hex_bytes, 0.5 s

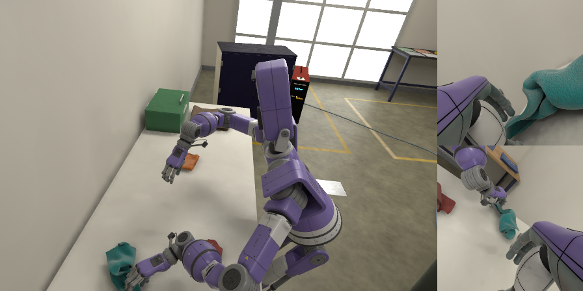R -128 799 950, -17 98 1, -38 -6 -92, 50, tips 15 14 124, 21 79 125, 4 79 125, -12 80 122. L -207 961 545, -44 84 -31, 69 54 48, 40, tips 15 -20 124, 21 -74 125, 4 -74 126, -13 -75 121. Base. Camera 991, 5 54 84, 100 -9 0

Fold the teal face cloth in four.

8008008008008008007B18008008008008008008008008008008008008047D281E8008008009A97FF7EC80080081380080081A800800813800800800800
